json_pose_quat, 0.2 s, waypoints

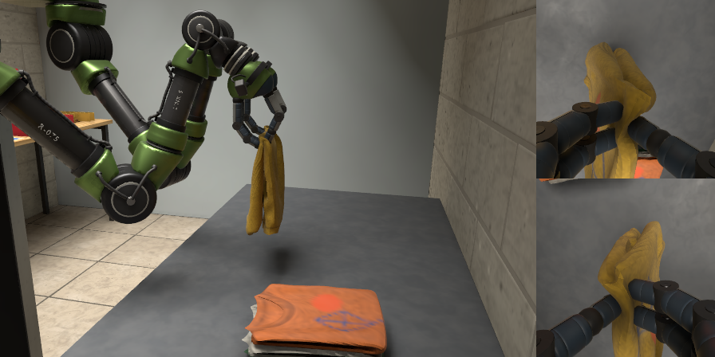R 568 -41 1107, 20 3 -98, -98 5 -20, 4, tips 0 -11 144, 12 10 146, -12 11 146. L 572 81 1107, 21 -3 -98, 98 4 21, 2, tips 0 9 144, 12 -10 145, -12 -10 145. Base. Camera 631 -948 1268, -5 96 -26, 100 6 1
{"right": {"position": [0.568, -0.041, 1.107], "rotation": [0.083, -0.685, 0.721, -0.061], "gripper": 0.004, "thumb": [0.000, -0.011, 0.144], "index": [0.012, 0.010, 0.146], "middle": [-0.012, 0.011, 0.146]}, "left": {"position": [0.572, 0.081, 1.107], "rotation": [0.087, 0.690, 0.716, 0.063], "gripper": 0.002, "thumb": [0.000, 0.009, 0.144], "index": [0.012, -0.010, 0.145], "middle": [-0.012, -0.010, 0.145]}, "base": [0.000, 0.000, 0.000]}

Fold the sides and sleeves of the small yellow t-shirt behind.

{"right": {"position": [0.567, -0.043, 1.107], "rotation": [0.084, -0.685, 0.721, -0.060], "gripper": 0.000, "thumb": [0.000, -0.002, 0.141], "index": [0.012, 0.004, 0.143], "middle": [-0.012, 0.004, 0.143]}, "left": {"position": [0.571, 0.079, 1.108], "rotation": [0.086, 0.690, 0.716, 0.065], "gripper": 0.000, "thumb": [0.000, 0.003, 0.141], "index": [0.012, -0.004, 0.143], "middle": [-0.012, -0.004, 0.143]}, "base": [-0.008, -0.059, -0.015]}
